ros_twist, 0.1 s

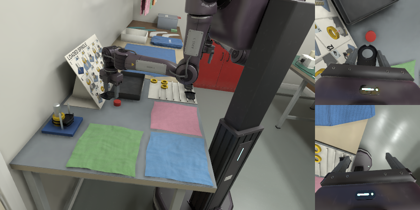R 494 -213 148, 0 0 -100, 0 -100 0, 110. L 318 473 84, 0 0 -100, -82 -57 0, 57. Base. Camera -538 678 606, 73 -41 -55, -42 -90 12

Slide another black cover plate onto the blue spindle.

right_twist: {linear: {x: 0.000, y: 0.000, z: 0.000}, angular: {x: 0.00, y: 0.00, z: 0.00}}
right_gripper: {position: 0.110}
left_twist: {linear: {x: -0.047, y: 0.076, z: 0.014}, angular: {x: -0.01, y: 0.01, z: 0.70}}
left_gripper: {position: 0.047}
cmd_vel: {linear: {x: 0.000, y: 0.000}, angular: {z: 0.00}}
